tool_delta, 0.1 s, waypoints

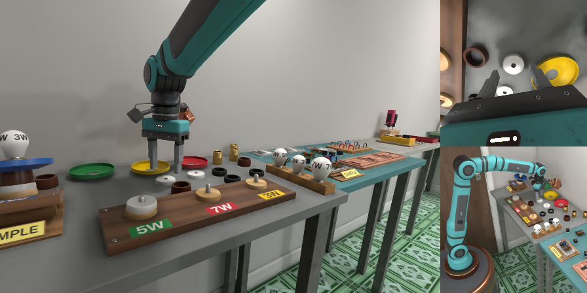R -132 176 545, 0 100 0, -92 0 39, 64. Camera 978, 1 21 98, 100 -5 0

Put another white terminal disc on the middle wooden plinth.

R500500515500500500500
